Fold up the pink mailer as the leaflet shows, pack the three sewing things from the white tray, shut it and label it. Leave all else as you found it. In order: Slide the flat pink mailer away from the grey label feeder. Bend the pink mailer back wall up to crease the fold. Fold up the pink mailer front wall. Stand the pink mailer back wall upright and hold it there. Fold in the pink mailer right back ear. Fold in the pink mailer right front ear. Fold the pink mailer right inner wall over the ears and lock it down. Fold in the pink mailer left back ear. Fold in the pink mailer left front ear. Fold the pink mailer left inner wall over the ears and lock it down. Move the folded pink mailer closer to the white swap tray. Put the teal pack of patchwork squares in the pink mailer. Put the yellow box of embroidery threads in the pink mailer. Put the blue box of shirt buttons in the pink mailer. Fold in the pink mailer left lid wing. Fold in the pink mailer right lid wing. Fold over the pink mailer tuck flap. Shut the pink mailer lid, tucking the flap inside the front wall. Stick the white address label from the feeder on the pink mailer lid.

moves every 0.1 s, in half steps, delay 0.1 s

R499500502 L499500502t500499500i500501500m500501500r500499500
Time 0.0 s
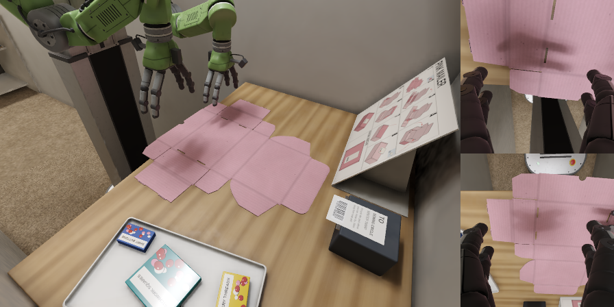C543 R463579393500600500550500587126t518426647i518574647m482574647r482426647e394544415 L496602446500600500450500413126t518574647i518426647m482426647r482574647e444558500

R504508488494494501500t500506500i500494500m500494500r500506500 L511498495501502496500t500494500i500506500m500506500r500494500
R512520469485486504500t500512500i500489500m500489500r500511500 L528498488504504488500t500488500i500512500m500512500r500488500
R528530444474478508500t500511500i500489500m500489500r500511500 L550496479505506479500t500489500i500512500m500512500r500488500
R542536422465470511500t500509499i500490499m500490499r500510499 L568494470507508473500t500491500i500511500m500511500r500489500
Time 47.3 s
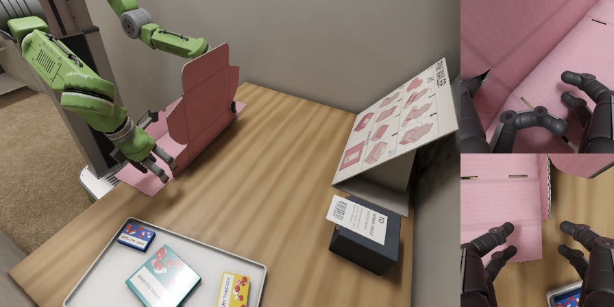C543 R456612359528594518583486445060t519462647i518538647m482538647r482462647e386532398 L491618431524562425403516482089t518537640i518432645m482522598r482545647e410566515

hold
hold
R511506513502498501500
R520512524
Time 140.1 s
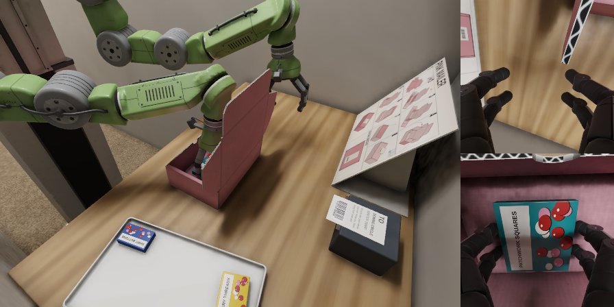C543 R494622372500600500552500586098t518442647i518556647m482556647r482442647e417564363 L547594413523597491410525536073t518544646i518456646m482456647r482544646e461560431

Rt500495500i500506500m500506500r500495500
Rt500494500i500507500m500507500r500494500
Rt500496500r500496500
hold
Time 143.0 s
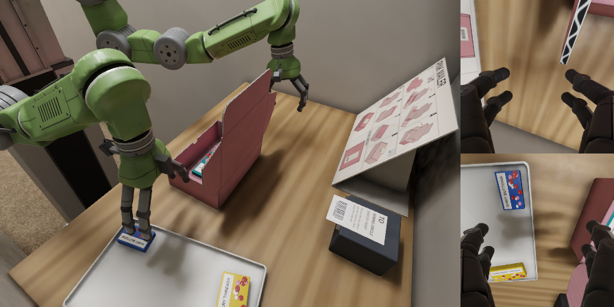C543 R468599322509600498535498594126t518427647i518573647m482573647r482427647e394564346 L547594413523597491410525536073t518544646i518455646m482456647r482544646e461560432

R565520421497490498500
R577522427496492495500
R579522431497492493500
R576522432497490493500
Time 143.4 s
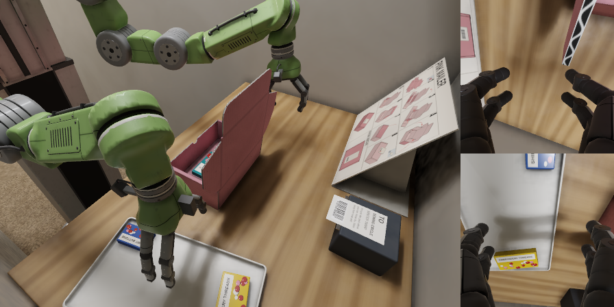C543 R482604305510599498529499596126t518427647i518573647m482573647r482427647e405563337 L547594412523597491410525536073t518544646i518455646m482456647r482544646e461560431

R575522431495490494500
R571520435495492494500
R564516445497494493500
R549512456497494493500
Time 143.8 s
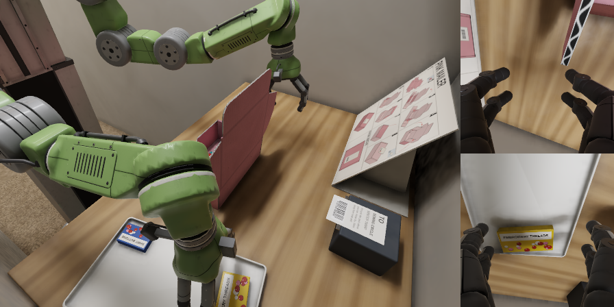C543 R497609290513599498522499597126t518427647i518573647m482573647r482427647e419558327 L547594412523597491410525536073t518544646i518455646m482456647r482544646e461560432

R535508469
R518504486498498496500
hold
hold
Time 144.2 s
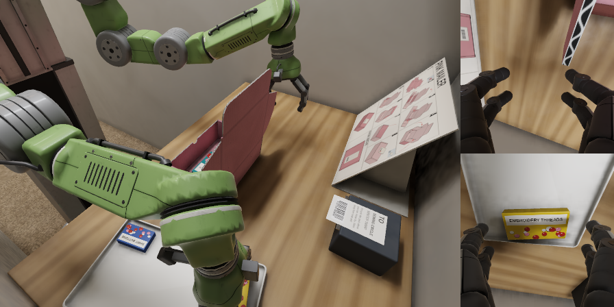C543 R504610284515599497520500598126t518427647i518573647m482573647r482427647e426552322 L547594412523597491410525536073t518544646i518455646m482456647r482544646e461560432

hold
hold
hold
R499498502
R500498503
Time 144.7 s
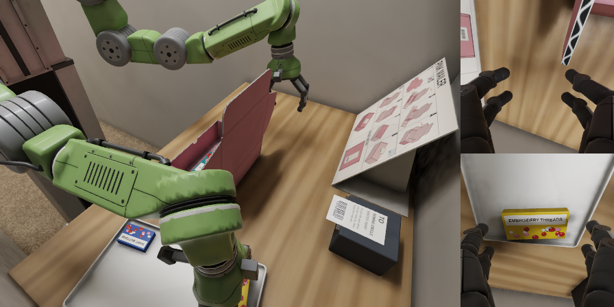C543 R504611285515599497520500598126t518427647i518573647m482573647r482427647e425553322 L547594412523597491410525536073t518544646i518455646m482456647r482544646e461560432

hold
hold
hold
R498520499
R500540497
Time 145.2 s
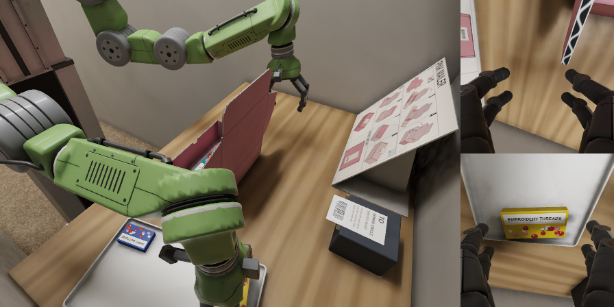C543 R504610285515599497520500598126t518427647i518573647m482573647r482427647e426553323 L547594413523597491410525536073t518544646i518455646m482456647r482544646e461560432

R497550498
R498544499
R497528500
hold
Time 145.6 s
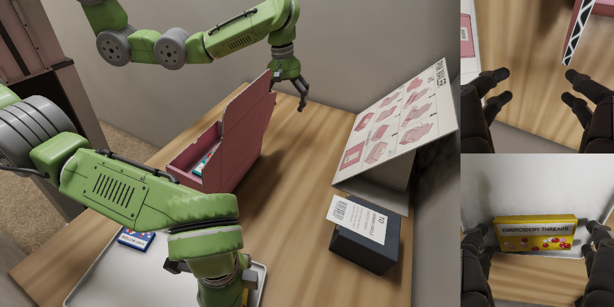C543 R505620284515599497520500598126t518427647i518573647m482573647r482427647e426555322 L547594412523597491410525536073t518544646i518456646m482456647r482544646e461560432

hold
hold
hold
hold
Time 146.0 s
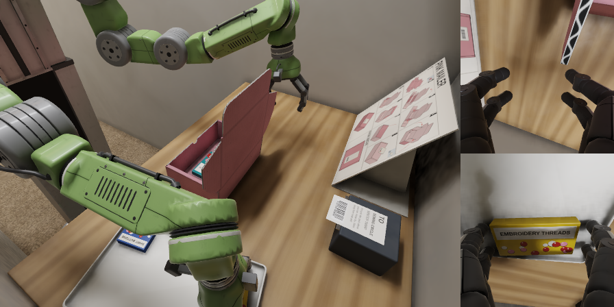C543 R505621284515599497520500598126t518427647i518573647m482573647r482427647e426556322 L547594413523597491410525536073t518544646i518456646m482456647r482544646e461560432

R494498501
hold
hold
hold
hold
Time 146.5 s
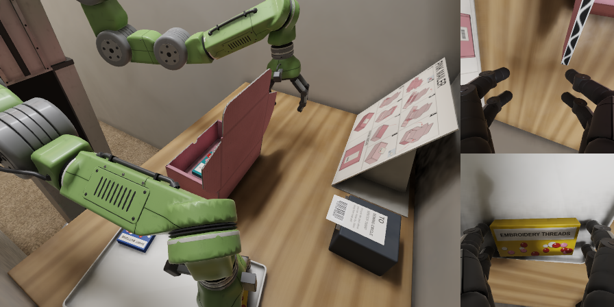C543 R504621285515599497520500598126t518427647i518573647m482573647r482427647e426556322 L547594413523597491410525536073t518544646i518455646m482456647r482544646e461560432

Rt500505500i500495500m500495500r500505500
hold
Rt500504500i500496500m500495500r500504500
Rt500503500i500496500m500496500r500504500
Rt500503500i500496500m500496500r500504500
Ri500496500m500496500r500504500
Rt500503500i500496500m500496500r500504500
Rt500503500i500496500m500496500r500504500
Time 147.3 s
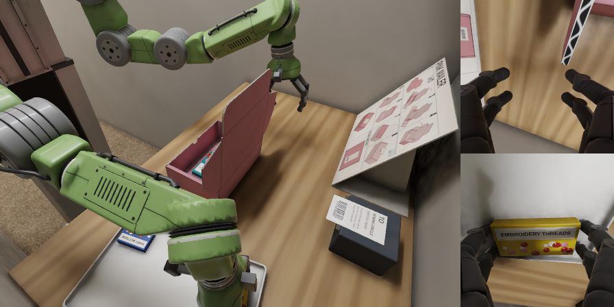C543 R504621285515599497520500598113t518435647i518564647m482564647r482436647e426556322 L547594412523597491410525536073t518544646i518455646m482456647r482544646e461560432

Rt500503500i500496500m500496500r500504500
Rt500503500i500501500m500501500r500499500
Rt500501501i500497501m500496501r500504501
Rt500506501i500488502m500488502r500512502
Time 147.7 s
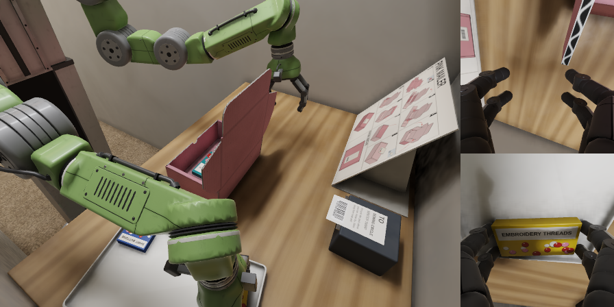C543 R504621285515599497520500598108t518438647i518561647m482562647r482438647e426556322 L547594412523597491410525536073t518544646i518455646m482456647r482544646e461560432

Rt500511502i500480502m500480502r500519502
Rt500512501m500480501r500519501
Rm500482501
hold
hold
Rr500518502
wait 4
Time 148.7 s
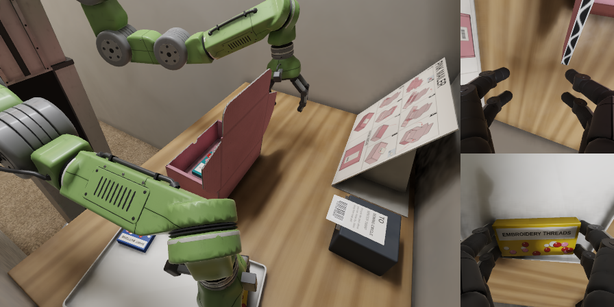C543 R504621285515599497520500598103t518440647i518559648m482559647r482440647e426556322 L547594413523597491410525536073t518544646i518456646m482456647r482544646e461560432

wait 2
R497486500
R497466500
R497450500
R496444502
R496456502
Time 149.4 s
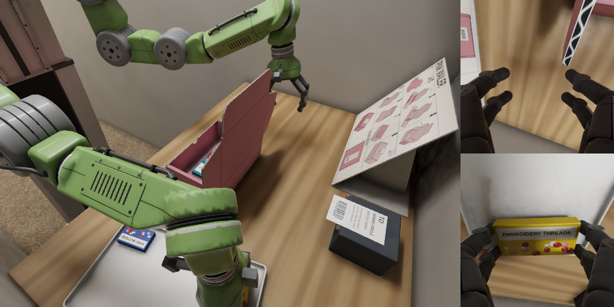C543 R504615284516599497520500598103t518440647i518559648m482559647r482440647e426554322 L547594412523597491410525536073t518544646i518455646m482456647r482544646e461560432

R497478500
hold
hold
hold
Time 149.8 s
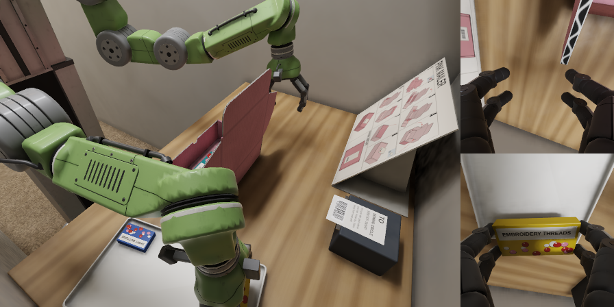C543 R504610284515599497520500598103t518440647i518559648m482559647r482440647e426552322 L547594413523597491410525536073t518544646i518455646m482456647r482544646e461560432

R478492516500502500500
R457486536500504500500
R437482556500506500500e446552540
R425476567500508500500e441554544
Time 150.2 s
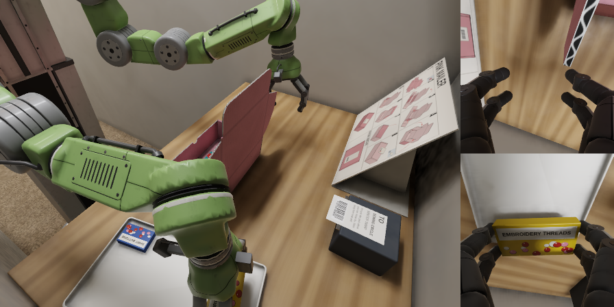C543 R501609288515599497521500598103t518440647i518559648m482559647r482440647e422556325 L547594412523597491410524536073t518544646i518456646m482456647r482544646e461560432

R419476572500510500500
R419478572502510501500
R419478572503510502500
R419476572500510503500
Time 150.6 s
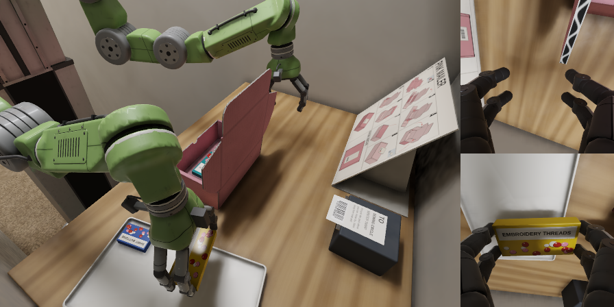C543 R482603304516599495529500596103t518440647i518559648m482559647r482440647e403567338 L547594413523597491410524536073t518544646i518455646m482456647r482544646e461560432

R423476575500508503500
R433478580503508502500
R463484589503510502500
R497490599502510501500
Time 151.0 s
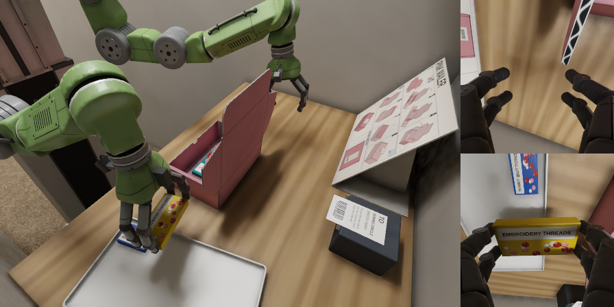C543 R469599318516599494534500594103t518440647i518559648m482559647r482440647e392568345 L547594413523597491410524536073t518544646i518455646m482456647r482544646e461559432

R529496600500510503500
R547502596502510501500
R555502594502508501500
R554502593503508500500
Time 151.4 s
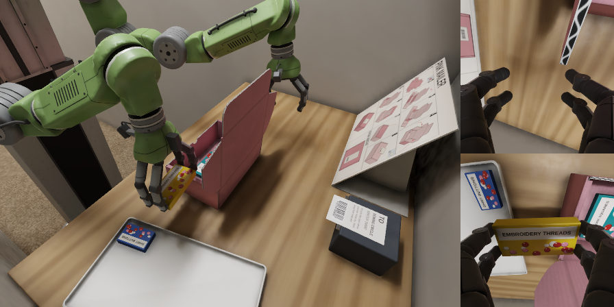C543 R473598339514599493541501591103t518440647i518559648m482559647r482440647e393565352 L547594413523597491410525536073t518544646i518456646m482456647r482544646e461560431

R554500593501510498500
R552502592501510498500
R548500587501508498500
R544500576501506498500e545488530
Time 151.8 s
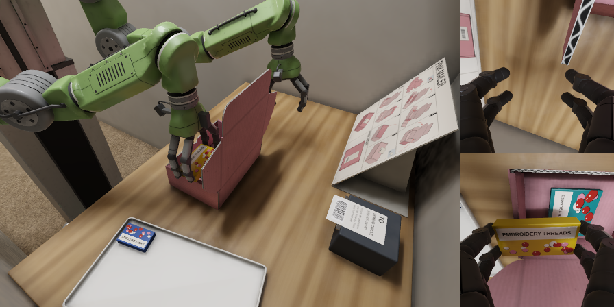C543 R486599358513599492547501588103t518440647i518559648m482559647r482440647e404561359 L547594413523597491410525536073t518544646i518455646m482456647r482544646e461560432

R534500559501506498500e536492526
R522500541e524492518
R510496520e511494508
R501498506e503500502
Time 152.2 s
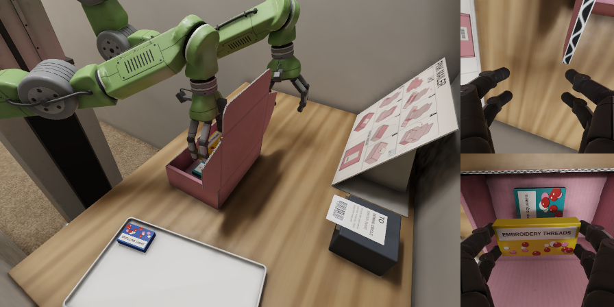C543 R494599372513599492551501586103t518440647i518559648m482559647r482440647e412558365 L547594413523597491410525536073t518544646i518455646m482456647r482544646e461560431

R497498500501500498500e501502498
Re501502498
hold
hold
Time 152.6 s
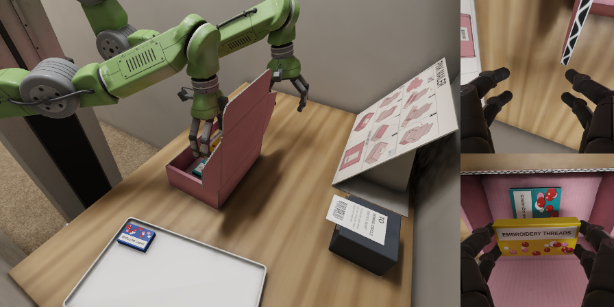C543 R494599373513599492551500586103t518440647i518559648m482559647r482440647e412558365 L547594413523597491410525536073t518544646i518456646m482456647r482544646e461560431

R500512497
R502526497
R502540497
R502550497
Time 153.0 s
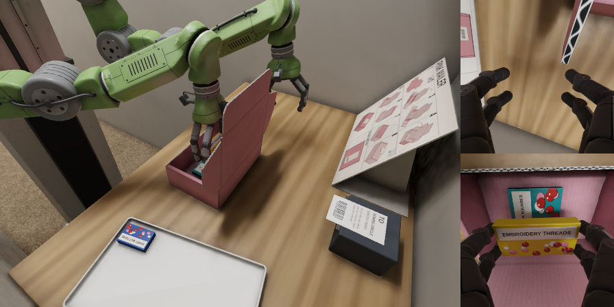C543 R495603372513599492551500586103t518440647i518559648m482559647r482440647e412560365 L547594413523597491410525536073t518544646i518455646m482456647r482544646e461560431

R500556497498498499500
R500552497
R498542499501498498500
R496528499
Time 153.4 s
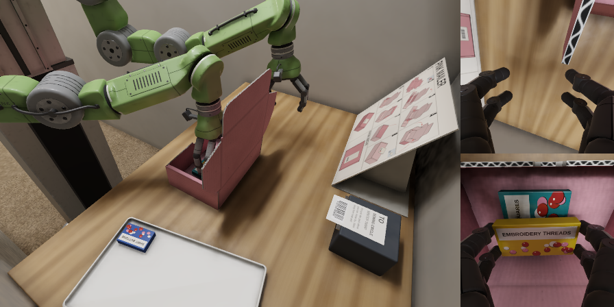C543 R495615372513599492550500586103t518440647i518559648m482559647r482440647e412565365 L547594413523597491410525536073t518544646i518456646m482456647r482544646e461560431

R496512499
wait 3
Rt500505501i500492501m500491501r500509501
Rt500499500i500500501m500500501r500500501
Ri500501500m500501500r500499500
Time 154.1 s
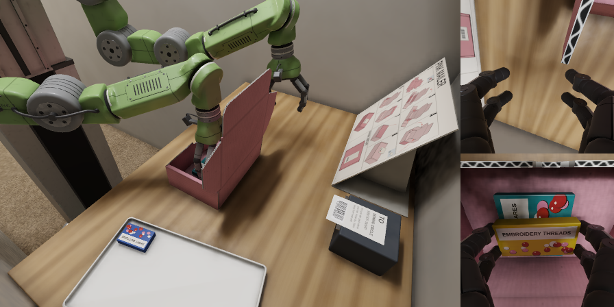C543 R495617372514599492550500587103t518440647i518559647m482559647r482440647e411567364 L547594413523597491410525536073t518544646i518455646m482456647r482544646e461560431

Rt500499500i500501500m500501500r500499500
Rt500498500i500501500m500501500r500499500
Rt500498500i500502500m500502500r500498500
Rt500493500i500507500m500507500r500493500
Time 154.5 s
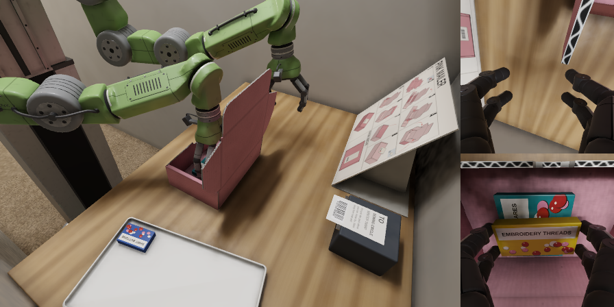C543 R495617372514599493550500587109t518436647i518562647m482562647r482437647e411567364 L547594413523597491410525536073t518544646i518456646m482456647r482544646e461560431

Rt500495500
Rr500496500
hold
R498482499i500500499
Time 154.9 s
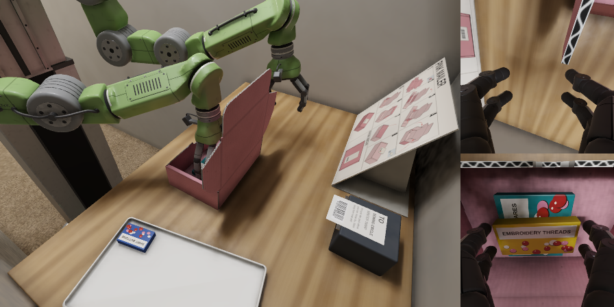C543 R495617372514599493550500587122t518431647i518569647m482569647r482431647e411567364 L547594413523597491410525536073t518544646i518455646m482456647r482544646e461560431

R498450499
R498424499
R496418499
R496436499
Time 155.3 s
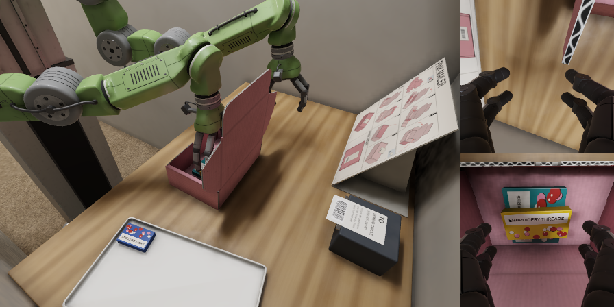C543 R495606372514599493550499587121t518431647i518568647m482569647r482431647e412563364 L547594413523597491410525536073t518544646i518456646m482456647r482544646e461560431

R497468500
hold
hold
hold
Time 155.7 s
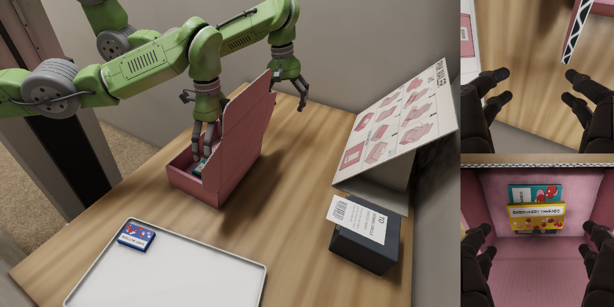C543 R495600372514599493550500587121t518431647i518569646m482569647r482431647e413558365 L547594413523597491410525536073t518544646i518455646m482456647r482544646e461560431

hold
R489498485500508500500t500502499i500497500m500498499r500502499
R481496469503518500500t500508499i500491500m500493499r500507499
R471494455504528501500t500511500i500488500m500489500r500511500
R464494444506534502500t500510500i500488500m500488500r500512500
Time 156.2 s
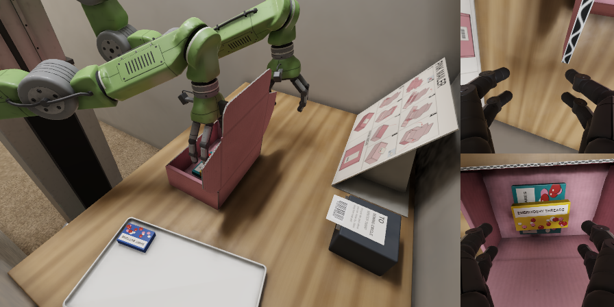C543 R494600369513599492555499583114t518434646i518565647m482566647r482434647e411558363 L547594413523597491410525536073t518544646i518455646m482456647r482544646e461560431

R461496438506538502500t500507500i500495500m500495500r500505500
R461496438506538502500t500505500i500496500m500495500r500505500e477504474 Le503498500
R463494439506538502500t500495500i500496500m500496500r500504500
R463494439506538502500t500499501i500488501m500489501r500511501
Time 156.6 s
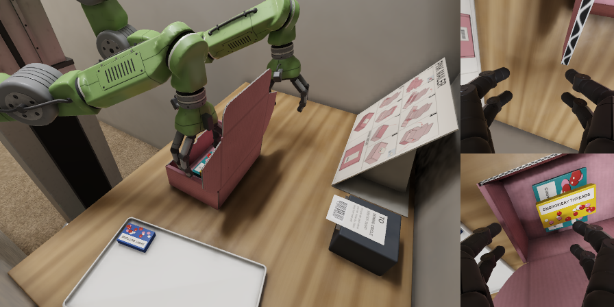C543 R486599357511599494575496566093t518446647i518555647m482556647r482444647e405559358 L547594413523597491410525536073t518544646i518455646m482456647r482544646e461560431

R462494440506538502500t500501500i500499500m500498500r500502500
R460496439505538504500i500499500m500497500r500503500e479500478 Le503498500
R459500441505536504500t500504500i500505500m500503500r500497500e481508479 Le501496498
R458506442505536504500t500502500i500503500
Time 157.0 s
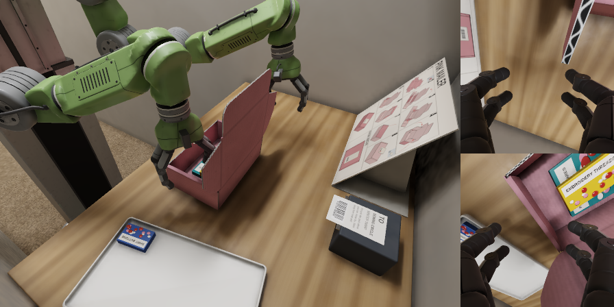C543 R479598344508600496591494542088t518445647i518549647m482550647r482450647e400558353 L547594413523597491410525536073t518544646i518455646m482456647r482544646e461560432

R454512447503538502500
R450518449502538504500
R450522454504538505500
R450526457505538504500
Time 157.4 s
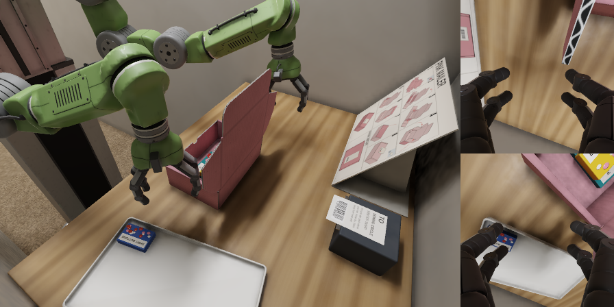C543 R469601332505600497599495515089t518447647i518552647m482552647r482448647e393560349 L547594413523597491410525536073t518544646i518456646m482456647r482544646e461559432

R449528458503538502500
R450528459502536504500
R452528463502534504500
R457524467502532504500
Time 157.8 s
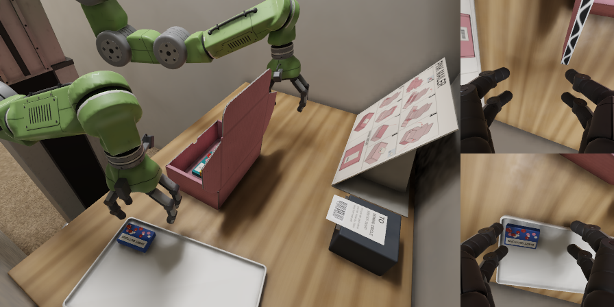C543 R459607323502600499599498487089t518447647i518552647m482552647r482448647e386562348 L547594413523597491410525536073t518544646i518456646m482456647r482544646e461559432

R467518474500524503500
R477512481500516503500
R487506491499508502500
R494502498500504500500
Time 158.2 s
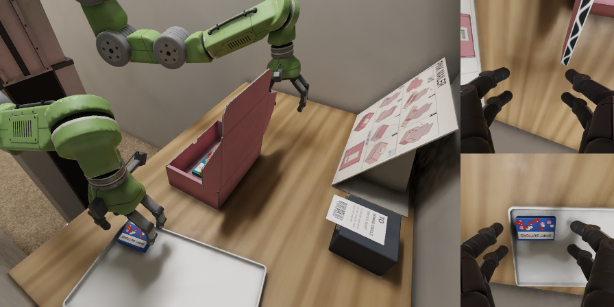C543 R452611318500600500595500469089t518447647i518552647m482552647r482448647e382564347 L547594412523597491410525536073t518544646i518455646m482456647r482544646e461559432

R497500500
hold
hold
hold
R494518505
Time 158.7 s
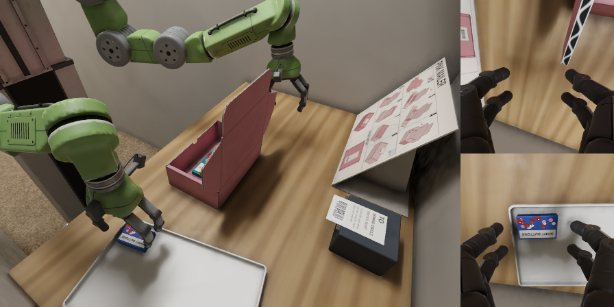C543 R451611317500600500595500468089t518447647i518552647m482552647r482448647e382564347 L547594413523597491410525536073t518544646i518455646m482456647r482544646e461559432

R489538509
R490548507
R495544504
R497528500
